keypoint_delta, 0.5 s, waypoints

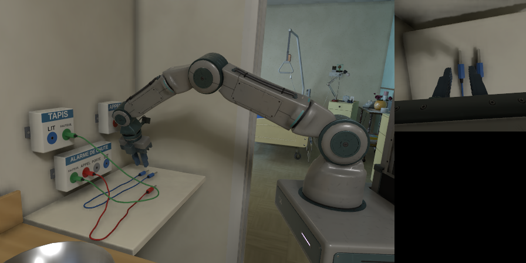R -199 355 1061, 18 91 39, 91 0 -42, 29. Base. Camera 408, 1 20 98, 100 -5 0

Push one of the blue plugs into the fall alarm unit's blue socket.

R500536499500501500500501500 B500500500
